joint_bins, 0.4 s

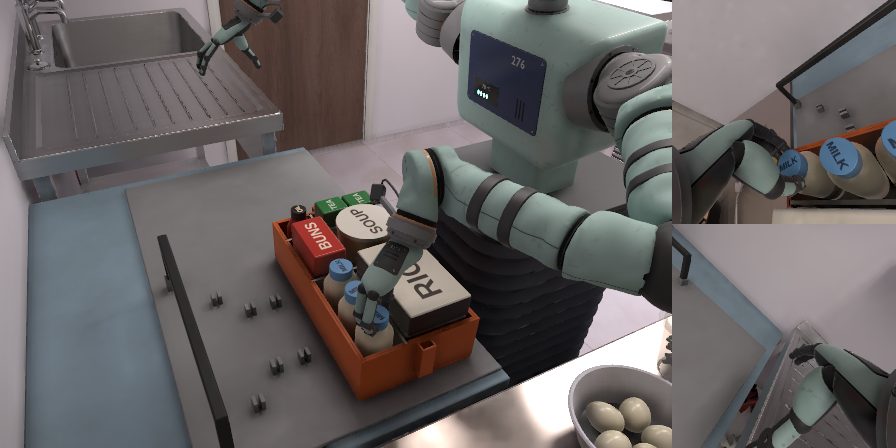R joints 87 112 -85 113 100 -54 47, 461 -459 249, 0 1 -100, 100 -9 0, 81, tips 13 -22 96, 18 101 97, 3 101 98. L joints 62 66 -61 127 82 -118 142, 463 235 133, 0 -1 -100, -86 -51 1, 29, tips 13 -17 104, 18 -59 105, 4 -58 105. Torso joints 251. Base. Camera 723 665 649, -34 -73 -59, -91 42 0

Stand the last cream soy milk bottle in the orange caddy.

128 128 128 128 128 128 128 255 128 128 128 128 128 128 128 128 128 126 127 127 127 124 130 127 94 127 144 132 128 117 131 128 123 129 128 128 128 128
